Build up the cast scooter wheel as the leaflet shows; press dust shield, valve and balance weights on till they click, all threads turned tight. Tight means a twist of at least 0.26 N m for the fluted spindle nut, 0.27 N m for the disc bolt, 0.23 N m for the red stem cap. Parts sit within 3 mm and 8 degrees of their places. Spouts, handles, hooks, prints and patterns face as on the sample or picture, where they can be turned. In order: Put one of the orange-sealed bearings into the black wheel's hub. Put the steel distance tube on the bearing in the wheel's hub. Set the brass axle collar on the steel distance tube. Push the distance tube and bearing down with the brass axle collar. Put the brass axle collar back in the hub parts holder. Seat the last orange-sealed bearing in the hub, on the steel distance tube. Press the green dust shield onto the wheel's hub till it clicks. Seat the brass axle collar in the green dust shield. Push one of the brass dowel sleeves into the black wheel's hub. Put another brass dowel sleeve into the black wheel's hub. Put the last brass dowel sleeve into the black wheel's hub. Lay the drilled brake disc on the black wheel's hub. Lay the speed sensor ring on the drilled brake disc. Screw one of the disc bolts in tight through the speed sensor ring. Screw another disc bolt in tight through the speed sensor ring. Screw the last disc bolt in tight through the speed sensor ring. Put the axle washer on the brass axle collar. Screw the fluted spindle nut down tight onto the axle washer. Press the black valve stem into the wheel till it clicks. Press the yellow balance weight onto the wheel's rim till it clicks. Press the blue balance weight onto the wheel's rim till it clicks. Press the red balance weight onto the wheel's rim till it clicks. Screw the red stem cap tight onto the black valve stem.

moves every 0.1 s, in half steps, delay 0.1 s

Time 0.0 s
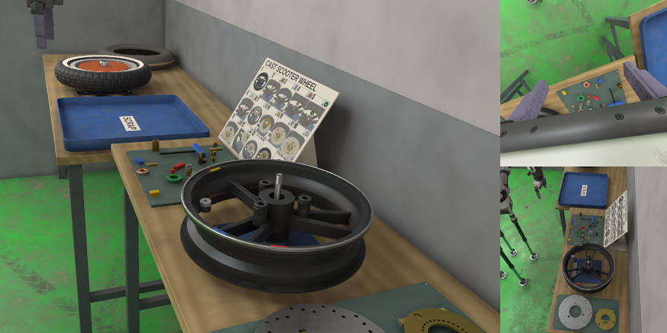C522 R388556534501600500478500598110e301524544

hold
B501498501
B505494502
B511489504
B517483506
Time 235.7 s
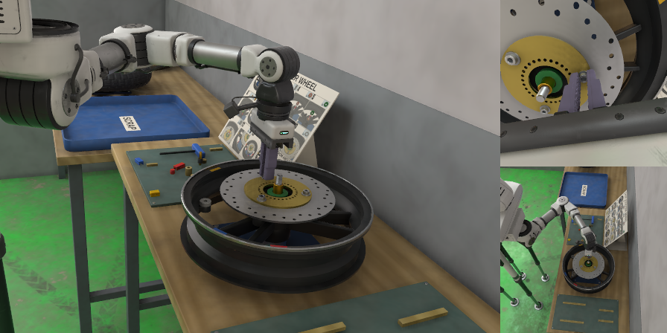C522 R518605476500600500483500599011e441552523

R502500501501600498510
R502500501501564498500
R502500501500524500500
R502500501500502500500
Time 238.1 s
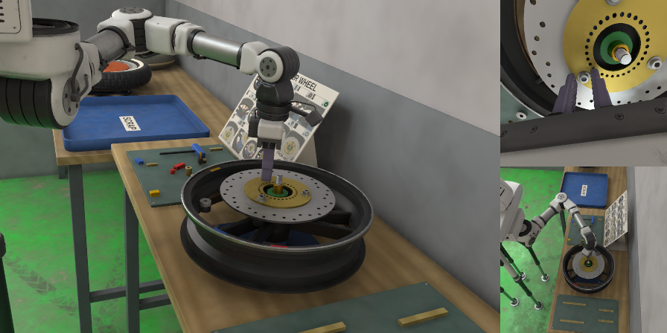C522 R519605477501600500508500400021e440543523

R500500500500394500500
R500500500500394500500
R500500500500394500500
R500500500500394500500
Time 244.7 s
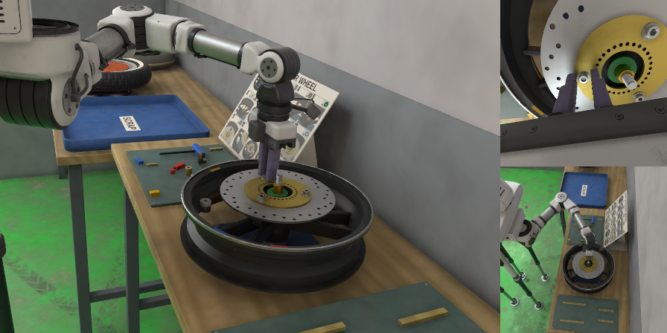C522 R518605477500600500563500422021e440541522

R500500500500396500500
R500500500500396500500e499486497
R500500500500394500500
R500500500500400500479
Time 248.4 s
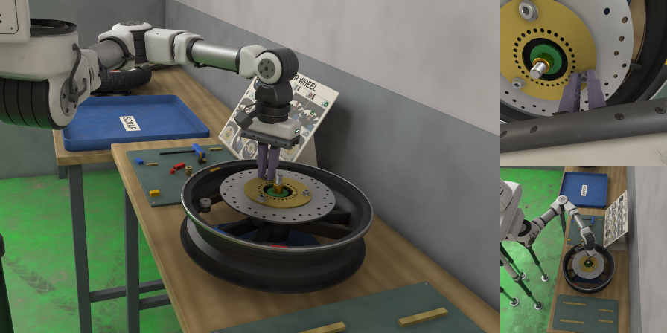C522 R518606476502600501416501555011e441551523

R502538501499524502500
R502538501499518502500
R502538501499512502500
R502538501499510502500
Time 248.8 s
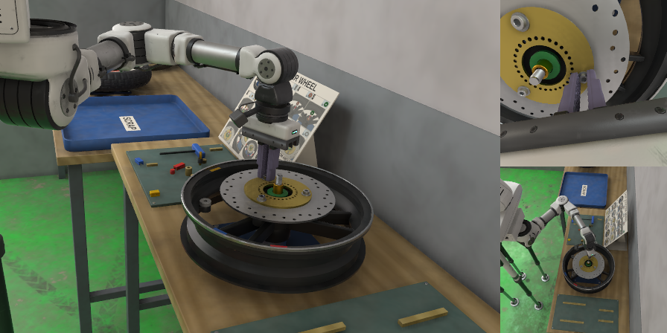C522 R518606476501600501424501565011e441551523

R502538501499510502500
R502538501499510502500
R502538501499510502500
R502538501499510502500
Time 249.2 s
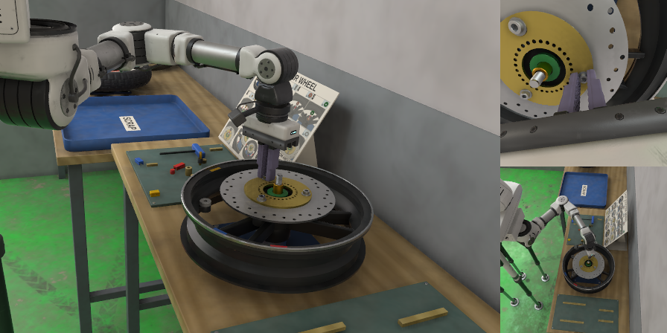C522 R518606476501600501428501569012e441551523

R502538501499510502500
R502536501499510502500
R502536501499510502500
R504504501500496500500
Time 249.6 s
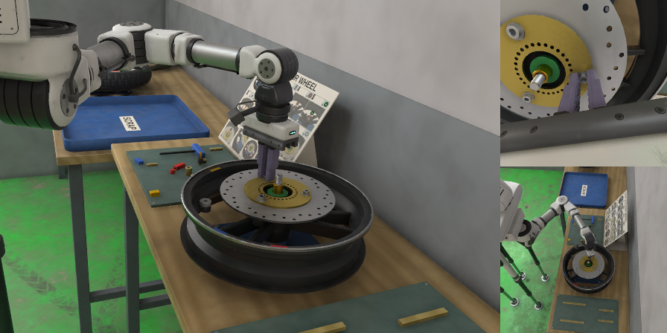C522 R518606476501600501432500574012e441551523

hold
hold
hold
hold
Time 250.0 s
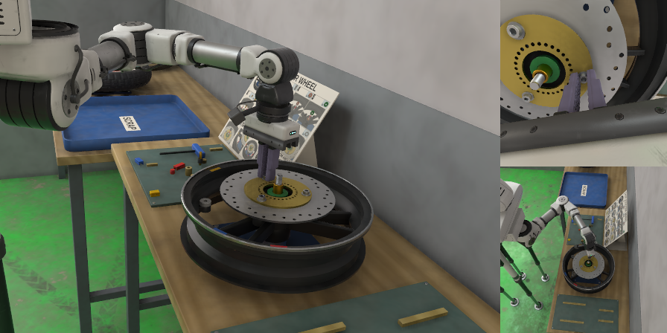C522 R518606476501600501431500572012e441551523

R504504501500502500500
R504504501500506500510
R504504501501506498509
hold
hold
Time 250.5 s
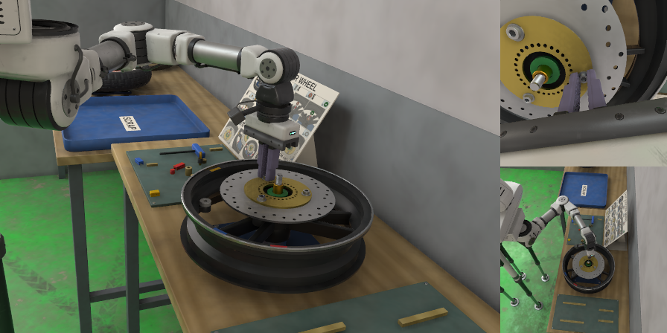C522 R518606476501600501433500574014e441551523

hold
R500502500
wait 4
R500504500
hold
hold
R500492500
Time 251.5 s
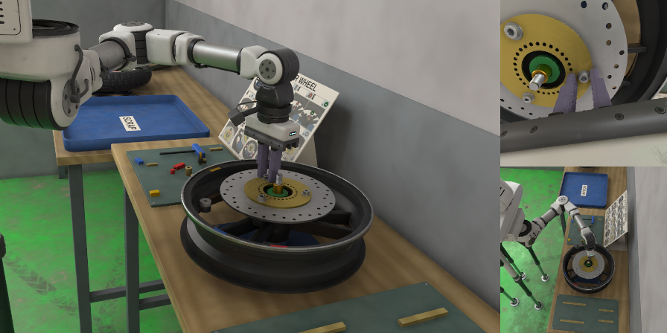C522 R519606477501600501433500574021e441551523

R500476500
R499450502
R496434509500498500515
R491446541500492500500
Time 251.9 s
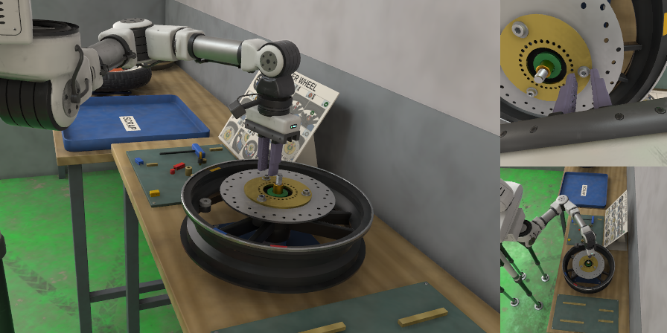C522 R519598477501600501433500574021e440546523

R485470573500486500500
R480492591499482502500
R480506597499482502500
R480514597500482500500
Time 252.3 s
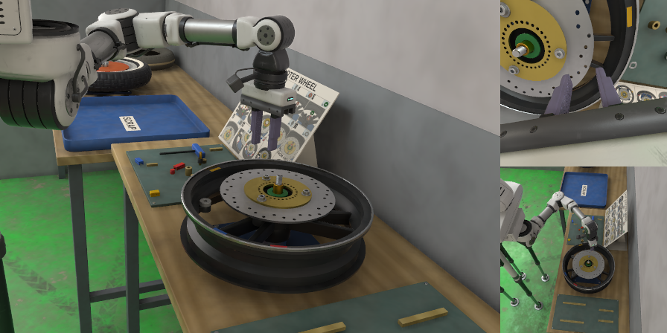C522 R515593493501600500425500566036e429545525

R480518597500480500500
R481528595500480500500
R481540589502482501500
R484558577502486501500
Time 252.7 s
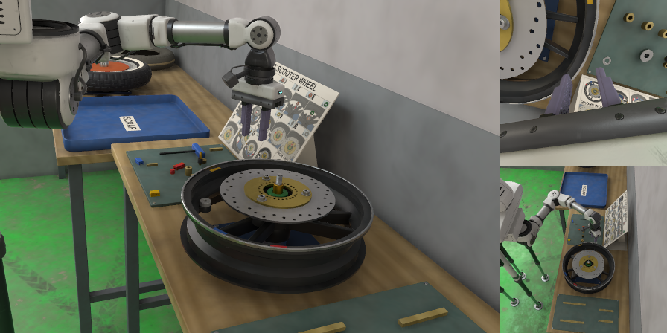C522 R510598514500600500416500555036e420549525

R487572563500488500500
R491584546501490498500
R494592532
R498590516500498500500e498548499
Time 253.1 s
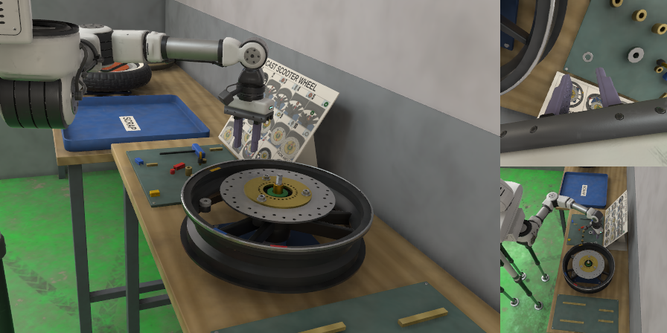C522 R507615527501600500412500548036e416558526

R500578506500498500500e501546498
R502556501
R500536500
hold
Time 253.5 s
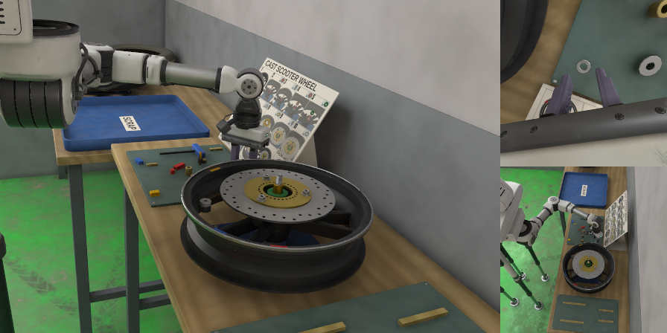C522 R507630528500600500412500547036e416565525

R500504500
hold
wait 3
R500498500
hold
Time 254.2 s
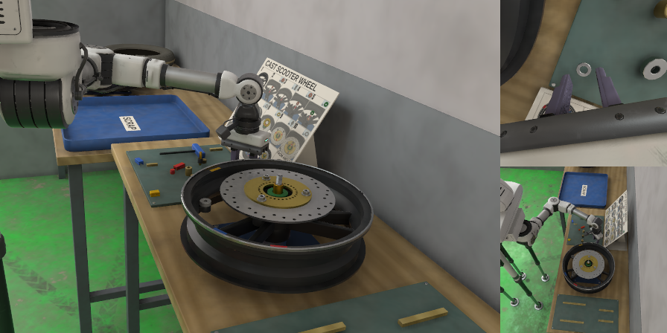C522 R507631528500600500412500547036e416565525

hold
hold
R500514500
R498526499
R498528499
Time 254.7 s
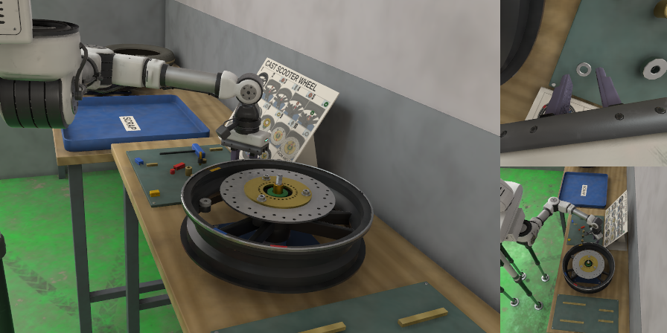C522 R507633528500600500412500547036e416567525

R500522500
R500512500
R500504500
hold
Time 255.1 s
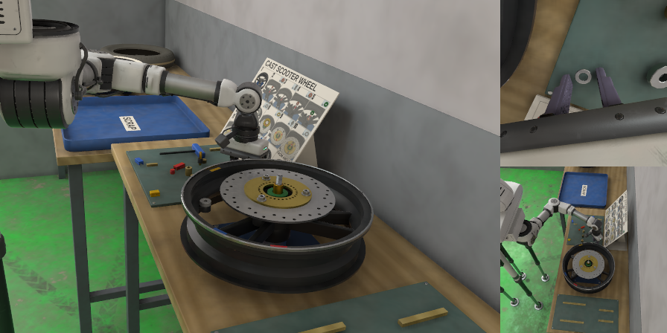C522 R507637528500600500412500547036e417568525

R500500500500500500464
hold
hold
hold
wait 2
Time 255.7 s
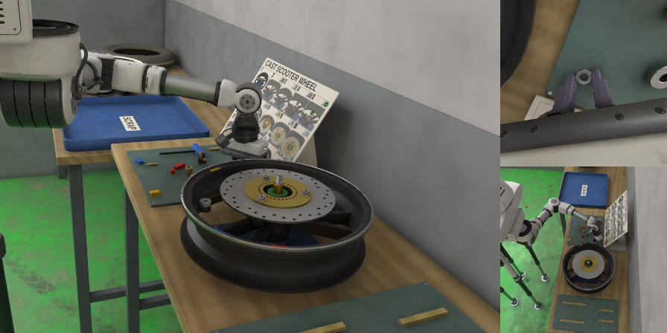C522 R507637528500600500412500547022e417568525

hold
hold
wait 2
R500486500
R500468500
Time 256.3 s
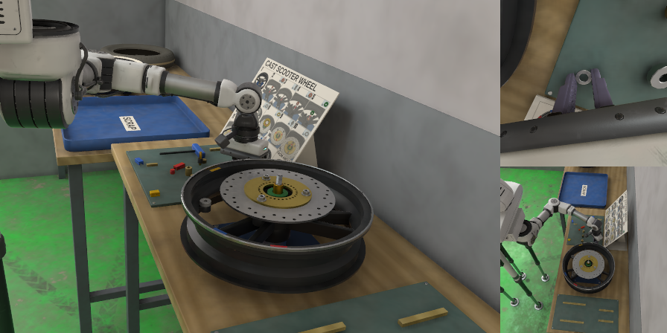C522 R507636528500600500412500547022e416568525

R501440498
R502418494
R502402488e506458502
R505398476
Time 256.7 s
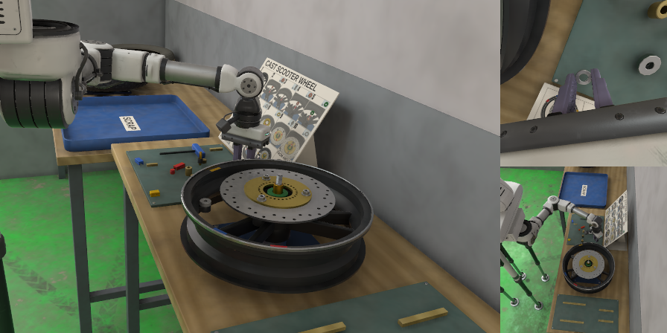C522 R507622527501600501412500547022e416560526

R509402460
R514408447
R517422432
R520436418499500502500
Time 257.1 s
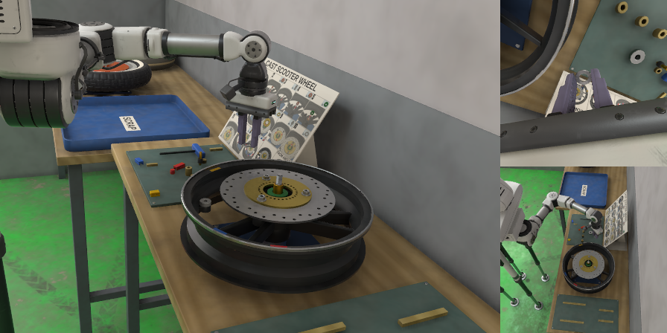C522 R510601518501600501412500547022e420549525

R523452406
R525464400
R526474399500500500500
R525480396
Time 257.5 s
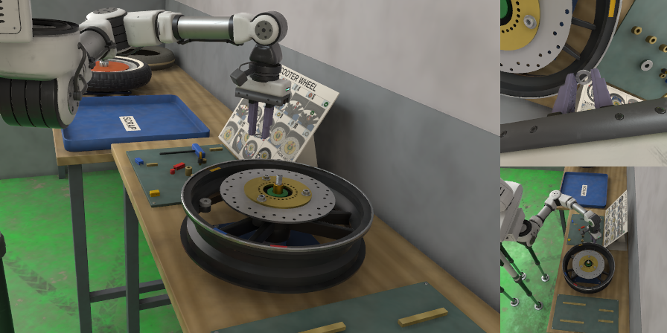C522 R515590497500600501412500547022e431543524

R525484394
R527484395
R526486403
R522492414
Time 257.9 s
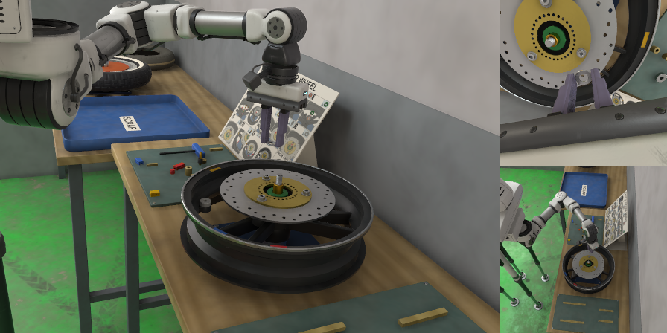C522 R521587474500600501412500547022e446538520

R513506443
R505518474
R502516494
hold
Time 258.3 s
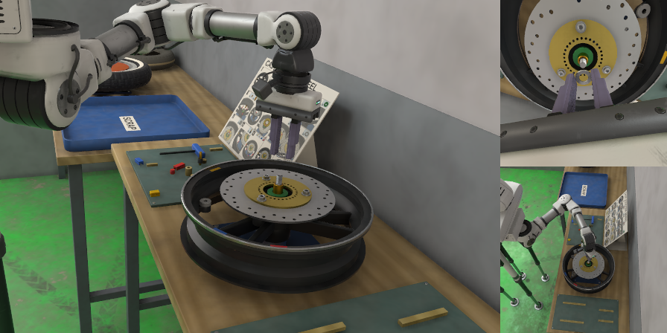C522 R524588463500600500412500547022e452538518

hold
R500500500
R500502500
R500510500
R500520500
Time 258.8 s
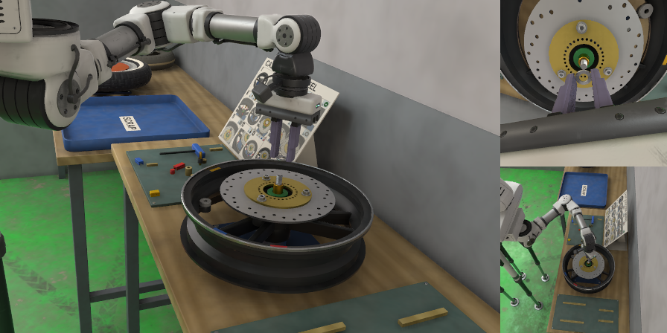C522 R524589464500600500412500547022e452539518

R498530499
R498536499
R500530500
R500522500
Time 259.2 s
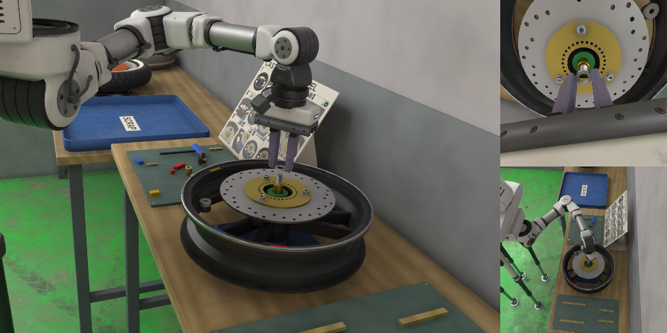C522 R524596463500600500412500547022e452542519

R500522500
R500524500
R500520500
R500514500
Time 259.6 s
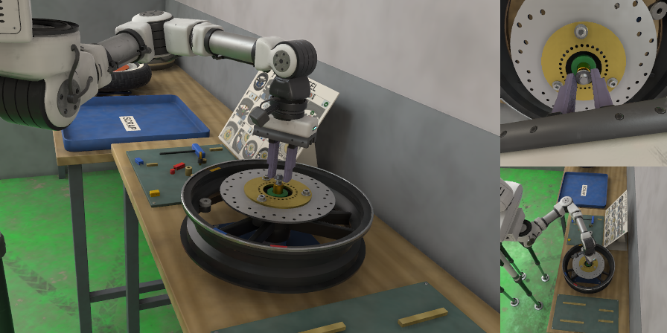C522 R524601463500600500412500547022e452544519

hold
R500502500
hold
hold
R500500500500500500511
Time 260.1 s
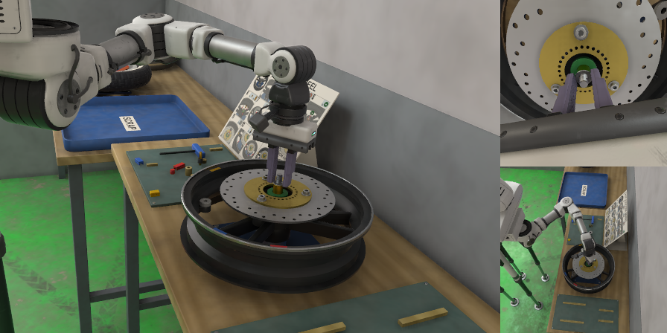C522 R524602463500600500412500547022e452545519

hold
hold
hold
hold
hold
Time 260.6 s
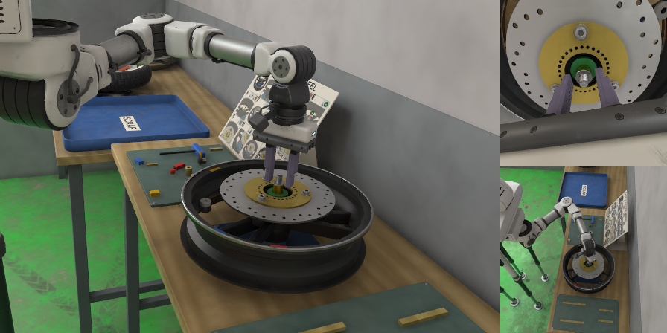C522 R524602463500600500412500547033e452545519

R500488500
R500472500
R500452500
R497442507500496500512
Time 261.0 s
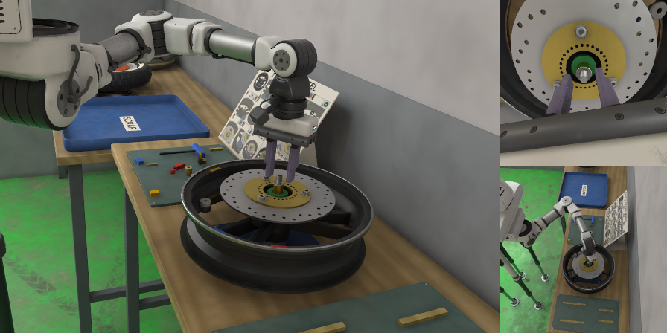C522 R524596463500600500412500547033e452542519

R485458535500478500500
R471482566500456500500
R462504584500442500500
R460518589500438500500
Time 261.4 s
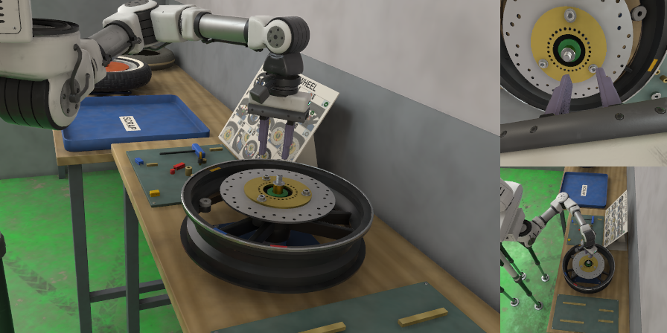C522 R518591476501600500402500520045e440539522

R459526591500438500500
R459526591500438500500
R459524591500436500500e424514508
R459524591500436500500
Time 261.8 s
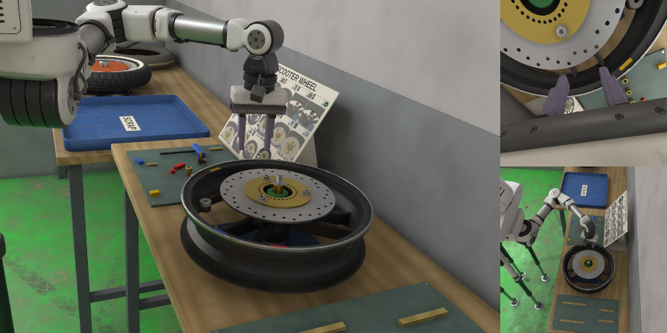C522 R509596496501600500404501472045e422541524

R459524591500438500500
R459524591500438500500
R459524591500438500500
R459524591502438501500
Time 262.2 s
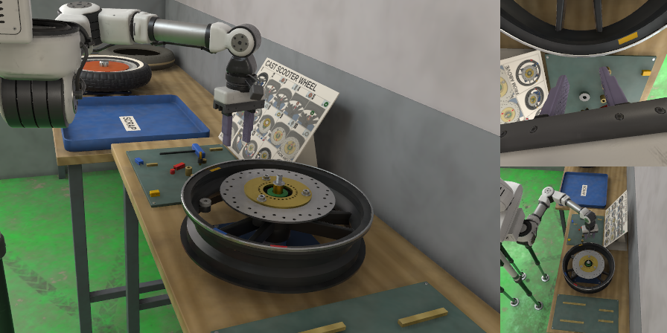C522 R499602516501600500427500431045e409543524

R461524592502438501500
R461524592500438500500
R461536586500440500500
R466550577500448500500
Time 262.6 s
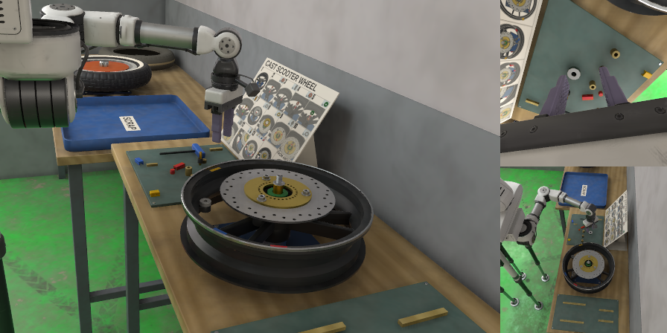C522 R490608536500600500467500406045e400546523

R477564555502464501500
R486570531502478501500
R494556515
R499536504500498500500
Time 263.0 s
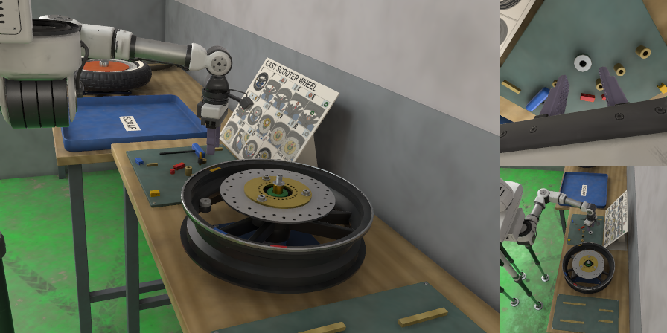C522 R487622544500600500486500401045e399552523

R500518500
hold
hold
hold
R501514498500496500500
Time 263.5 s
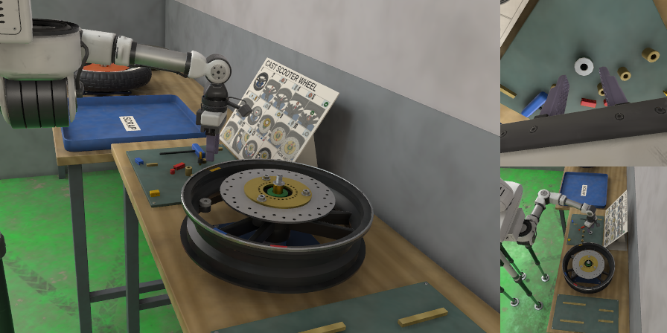C522 R487624544500600500485500401045e399553523

R501530498500492500500
R500542500500490500500e497528501
R500544500501492498500
R500536500
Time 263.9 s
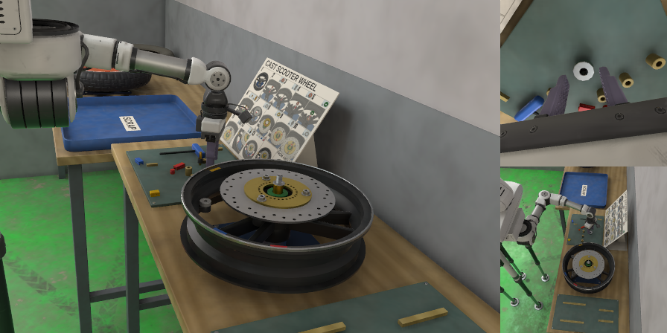C522 R487631544500600500491500400045e399558523

R500524500500498500500
R500512500
hold
hold
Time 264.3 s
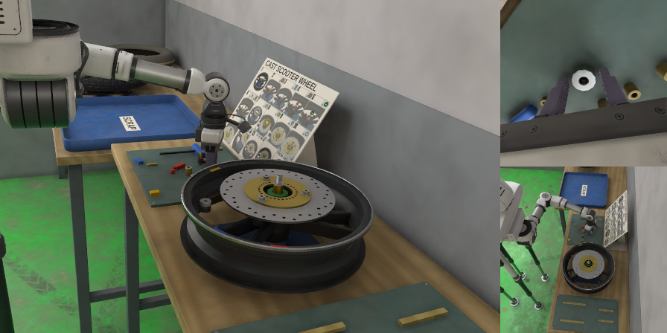C522 R486636544500600500493500400045e399560523

R500500500500500500460
R500500500500500500460
R500500500500500500460
hold
R500500500500500500467
